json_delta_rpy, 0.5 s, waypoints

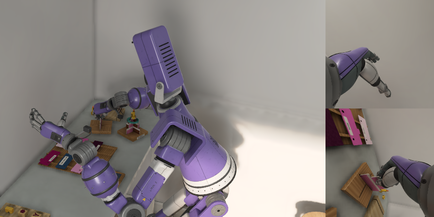R 403 -439 82, 4 -58 -81, 100 4 3, 0, tips 15 41 124, 23 54 125, 6 54 125, -10 42 56. L 549 133 412, 28 -95 17, -93 -31 -22, 96, tips 15 12 123, 21 -106 124, 4 -106 125, -13 -107 122. Base. Camera 255 1474 1166, -9 -88 -47, -100 5 8

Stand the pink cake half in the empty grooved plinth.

{"right": {"position": {"x": 0.1, "y": 2.5, "z": -6.0}, "rotation": {"roll": 2.0, "pitch": 0.0, "yaw": 0.0}, "thumb": {"thumb_x": 2.4, "thumb_y": 20.2, "thumb_z": -8.0}, "index": {"index_x": -1.6, "index_y": -8.8, "index_z": -3.4}, "middle": {"middle_x": -0.2, "middle_y": -9.5, "middle_z": -4.8}, "ring": {"ring_x": 0.0, "ring_y": 0.0, "ring_z": -0.1}}, "base": {"forward": -0.3, "left": 0.0, "turn_left": 0.0}}
